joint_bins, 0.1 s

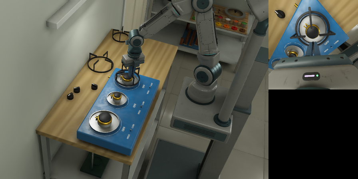R joints 21 15 36 124 -13 45 69, 442 79 152, 0 0 -100, -71 -70 0, 4. Torso joints 538. Base. Camera 142 1412 1246, 15 -74 -66, -95 -29 11

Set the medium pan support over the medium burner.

128 128 128 128 128 128 128 0 128 128 128 128
